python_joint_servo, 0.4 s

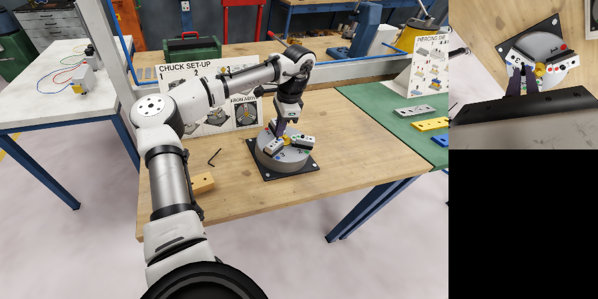R joints -11 99 82 91 -99 -98 -160, 683 -313 158, 0 0 -100, 98 -20 0, 11. Torso joints 636. Base. Head -14 46. Camera 248 -19 579, 67 -17 -72, -24 -97 0
arm.servo_j([-0.192, 1.728, 1.431, 1.591, -1.729, -1.707, -2.786])
arm.gripper.move(0.011)
torso.move(0.636)
base.move(0.000, 0.000, 0.000)
head.move(-0.243, 0.802)

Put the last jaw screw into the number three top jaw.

arm.servo_j([-0.192, 1.724, 1.433, 1.592, -1.725, -1.704, -2.787])
arm.gripper.move(0.000)
